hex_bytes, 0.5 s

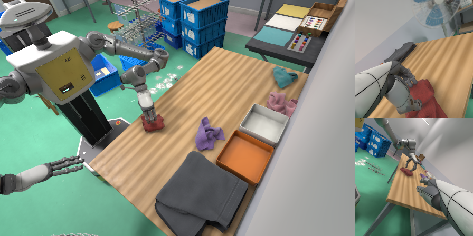R -518 682 266, 17 98 12, 81 -21 55, 39, tips 30 105 101, 29 155 104, 5 166 110, -18 153 110. L -207 740 610, 3 100 -7, -41 7 91, 41, tips 14 -22 134, 25 -79 135, 6 -80 135, -11 -80 132. Base. Camera 1601, -5 78 63, 100 7 0

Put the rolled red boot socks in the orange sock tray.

8008008008008008009E68008008008008008008008008008008008007FC7557867E67EB80387F7F78398008017C38008017C38018007C3801800800800
